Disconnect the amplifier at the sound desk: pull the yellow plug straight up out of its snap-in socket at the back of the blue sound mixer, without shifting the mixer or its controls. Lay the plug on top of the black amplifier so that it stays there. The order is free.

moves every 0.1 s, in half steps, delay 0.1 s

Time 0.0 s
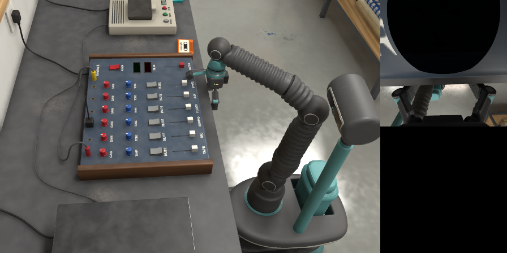C547 R538754521500600500489500599096e622731489

hold
R500494500
R500482500e500482500
R500466500e502464499
R500454500e500456500
R500450500e497458502
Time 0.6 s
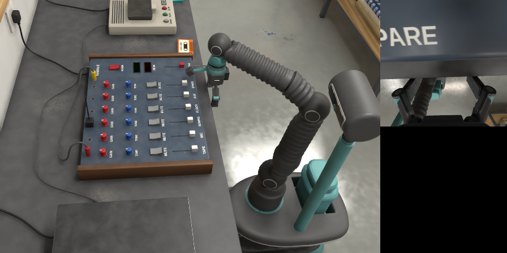C547 R538747521500600500489500599096e622725489

R500452500e498460501
R500458500e500460500
R500460500e500460500
R500462500e500460500
R500468500e503460498
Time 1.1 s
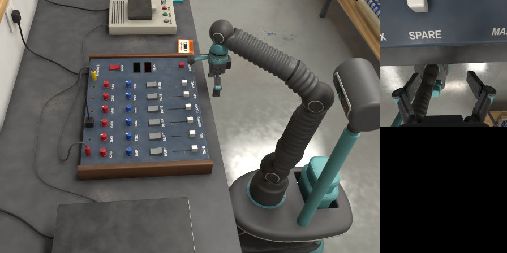C547 R538735521500600500489500599096e621714489

R500482500e506468498
hold
hold
hold
hold
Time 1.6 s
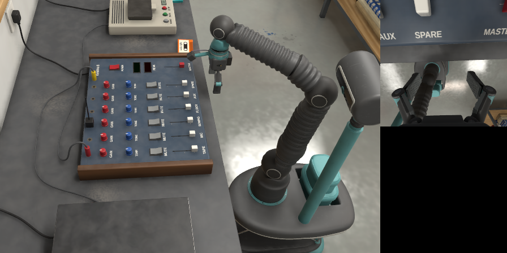C547 R538733521500600500489500599096e622710489

R498496501
R494482499501500502500
R489466498502502506500
R475444496503504510500
R459428495505506514492
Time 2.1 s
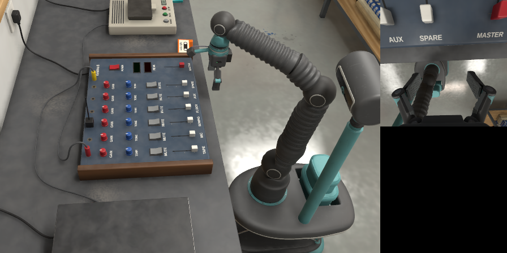C547 R535725520496600501491498600096e619709490

R442424492506508518500
R430426489505510524479
R416436487504510529500
R408446486504510529469
R402458485502510530500
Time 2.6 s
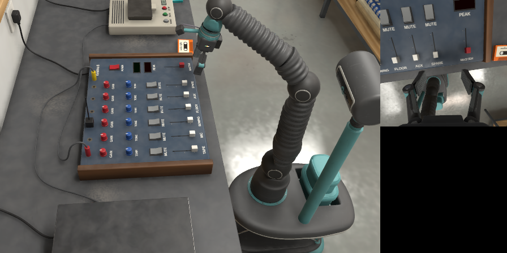C547 R516707517475596507501493600060e605709495

R398468486501510532488
R396478487501510532500
R392486487500510530488
R392492487500508530500
R392500487498506528500
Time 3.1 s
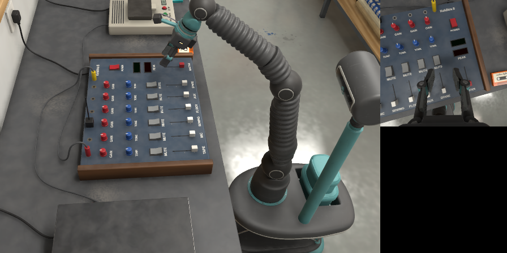C547 R488701514451586511511494599041e592711496

R393506489498506528500
R391514493499506526500
R393520496499506523500
R396526500499506518500
R402528502499504516500
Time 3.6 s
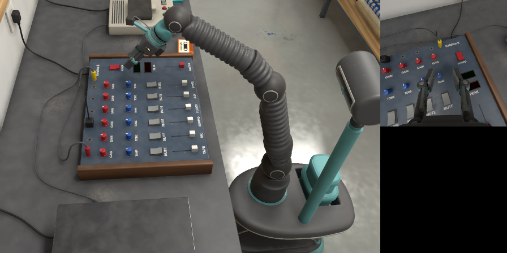C547 R460705512435575513518498598041e578714497

R412532505499502513500
R433528507
R455520506501500504500
R478512504
hold
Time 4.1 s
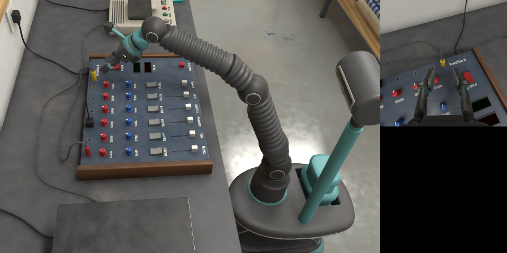C547 R444712513431571513519500598041e568718498

hold
hold
R493508500
R486518501
R477528502
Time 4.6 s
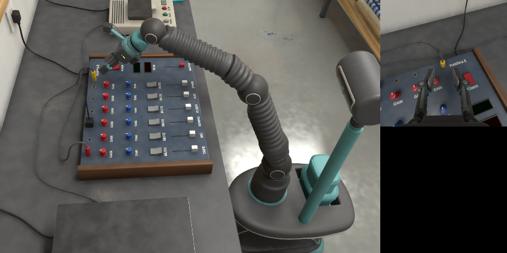C547 R442713513431571514519500598041e567718498

R472532503
R469536505
R469534505
R476524505
R482518503
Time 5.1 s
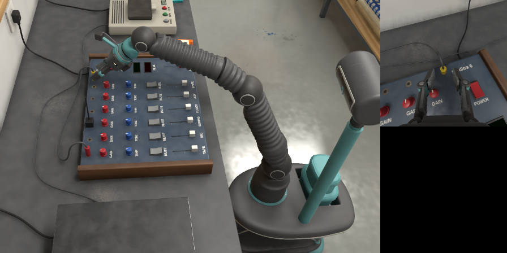C547 R435722514431571514519499598041e563720498

hold
R497502500
hold
R500500500498500501460
hold
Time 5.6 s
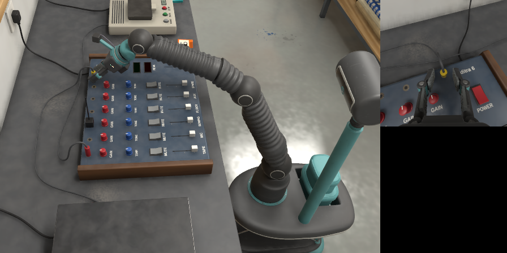C547 R434723514431571513519500598041e562720498

hold
hold
hold
hold
hold
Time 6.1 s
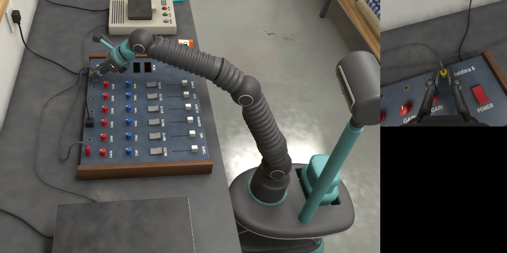C547 R434723514430571513519500598014e562720498

hold
R500498500
R500494500
R500486500
R500478500
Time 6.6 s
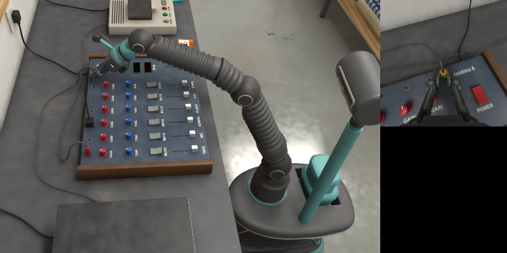C547 R434723514431571513519500598013e562721498

R500468500501500502500
R502468499
R498474501
R501466502
R498476501
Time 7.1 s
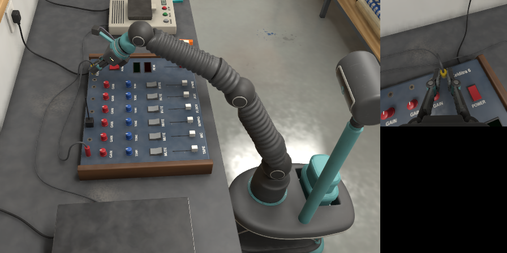C547 R434714514431571513519500598013e556724499

hold
hold
hold
hold
R501480492501500509500
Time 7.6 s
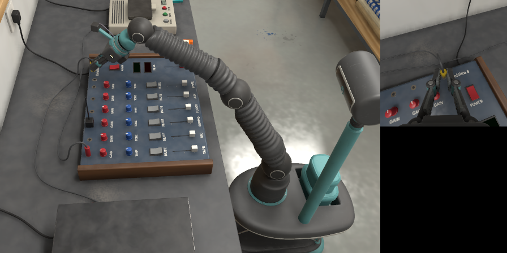C547 R434713514431571513519500598013e554725499

R500458480502496516500
R498438457505492524500
R493432436506488528500
R496432416503484528500
R496444406502480523500
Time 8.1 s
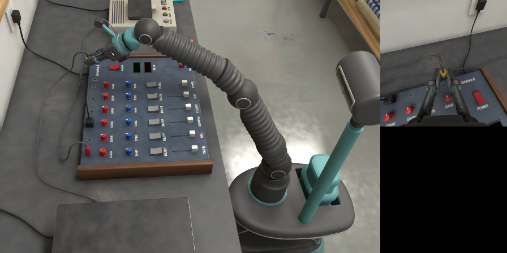C547 R433698501417555509510500599013e561721494

R500452398501478519500
R505460395500476517500
R510466391498476514500
R514472391497478510500
R519478390495480506500
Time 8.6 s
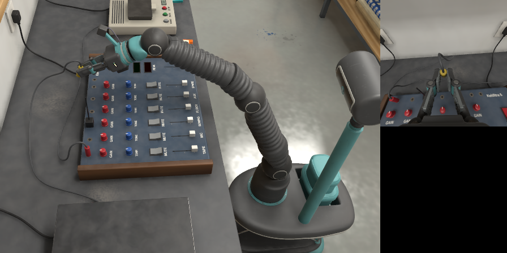C547 R435688472410543491490500600013e565719488

R523482392494482505500
R527486394492488503500
R531488393491492501500
R536492394489496498500
R538496396488500497500
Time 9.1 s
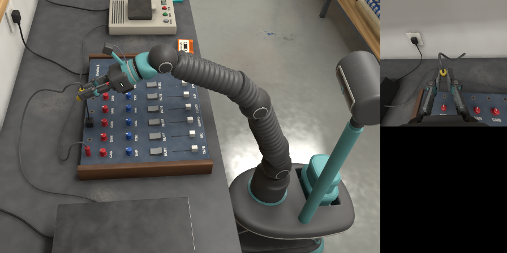C547 R443684443410539479481507598013e568718480

R542498398486502498500
R544500398486502498500
R548500400486504498500
R550504402486504495500
R554508404486504495500
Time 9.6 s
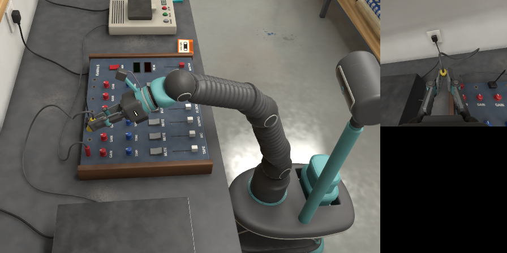C547 R455684415411539478485520597013e573718470

R556510407486506495500
R560512409486506495500
R561514411488504494500
R564518411490502493500
R565522413491500491500
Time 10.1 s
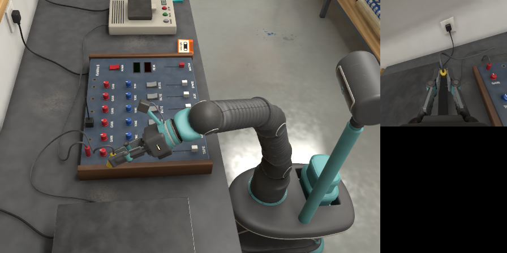C547 R472688391412541477491532594013e578720461

R567528416493498490500
R567534419495496489500
R561540428499494486500
R552544439501494482500
R535544457503494483500
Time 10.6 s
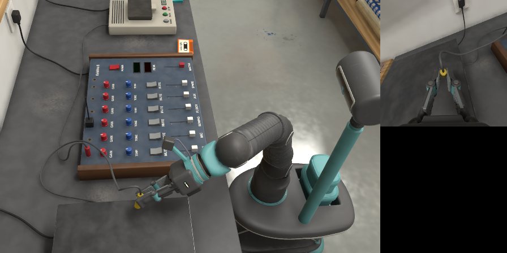C547 R489698370418551473492536593013e582722452

R520540470502494486500
R508532484503496488500
R501526492503498490500
R500514497
R501504502
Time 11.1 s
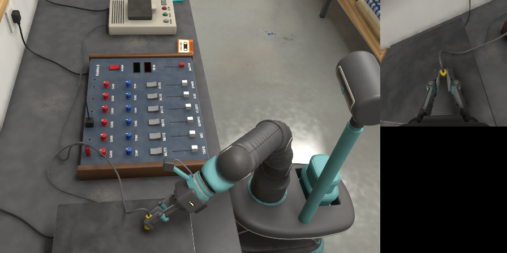C547 R492706366424559472492534594013e581723450

hold
hold
R500500500500500500517
hold
hold
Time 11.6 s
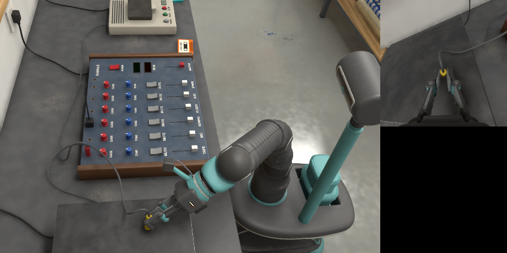C547 R492706366424559472493534594013e581723450

hold
hold
hold
R503498500
R516498505
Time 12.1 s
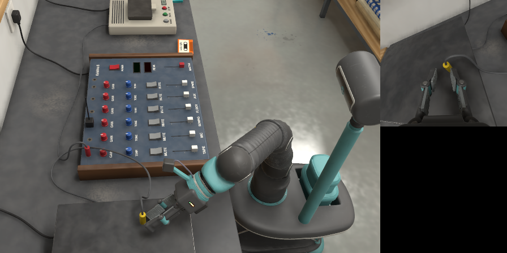C547 R492706366424559472492534594030e581723450

R534498512
R558494522
R576488529500500500530
R585470532
R581456530502500499540
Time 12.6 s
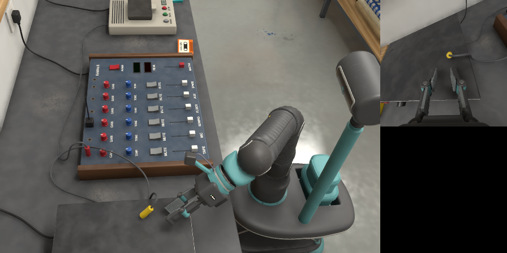C547 R508702372424558472492534594030e592715462

R568442525502500499540
R551434519500500500540
R534442512499500498540
R520458507499500498537
R510478503
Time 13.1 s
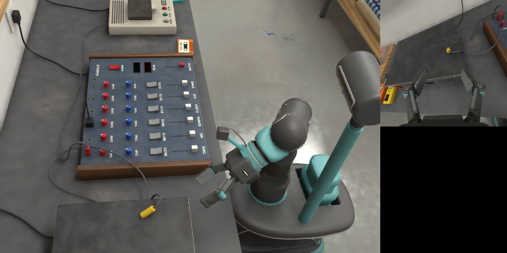C547 R521688376424559472492535594096e595716460

hold
hold
hold
hold
hold
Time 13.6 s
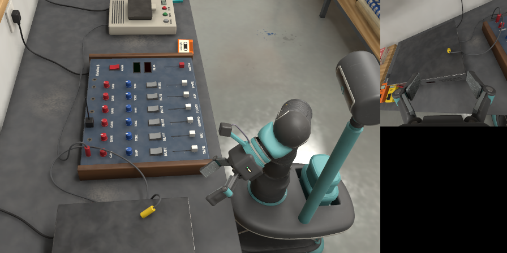C547 R521687376424559472492535594096e595716460

hold
hold
hold
hold
hold
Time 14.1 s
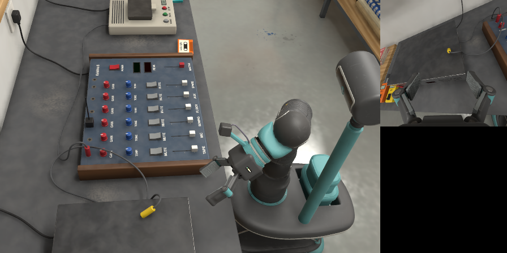C547 R521687376424559472492535594096e595716460

hold
hold
hold
hold
hold
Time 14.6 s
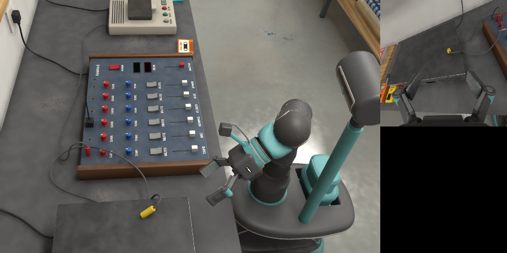C547 R521687376424559472492535594096e595716460

hold
hold
hold
hold
hold
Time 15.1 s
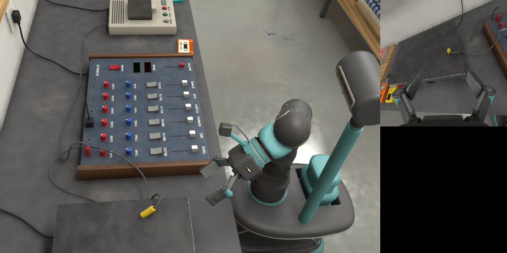C547 R521687376424559472492535594096e595716460

done
